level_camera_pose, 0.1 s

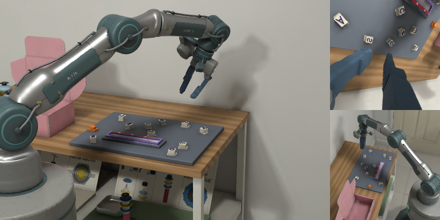R 58 590 1824, -42 90 15, -84 -44 31, 28. Base. Camera 739, -1 34 94, 100 2 0
R514647706458590515416456531028 B500500500

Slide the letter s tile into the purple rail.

R514653706458590515416456531028
